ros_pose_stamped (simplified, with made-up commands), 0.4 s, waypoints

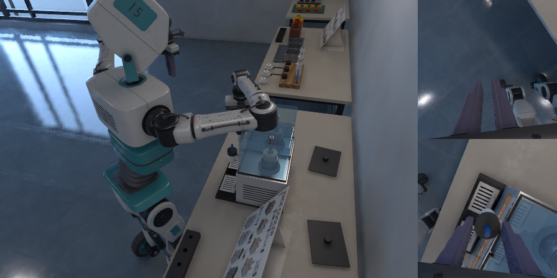R 446 -180 978, 0 0 -100, 74 -68 0, 47. L 420 299 1100, 0 0 -100, 0 -100 0, 16. Base. Camera -328 -938 1809, 47 61 -63, 76 -65 -6
right_pose: {position: {x: 0.4464, y: -0.1796, z: 0.9779}, orientation: {x: -0.915, y: -0.403, z: 0.000, w: 0.000}}
right_gripper: {position: 0.0474}
left_pose: {position: {x: 0.4202, y: 0.2994, z: 1.1000}, orientation: {x: 1.000, y: -0.001, z: -0.002, w: 0.002}}
left_gripper: {position: 0.0158}
base: {forward: 0.0000, left: 0.0000, turn_left: 0.000}

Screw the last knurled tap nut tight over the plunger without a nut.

right_pose: {position: {x: 0.4462, y: -0.1792, z: 0.9788}, orientation: {x: -0.654, y: -0.757, z: 0.000, w: 0.001}}
left_pose: {position: {x: 0.4201, y: 0.2995, z: 1.0998}, orientation: {x: 1.000, y: -0.001, z: -0.002, w: 0.002}}
base: {forward: 0.0000, left: -0.0001, turn_left: 0.000}
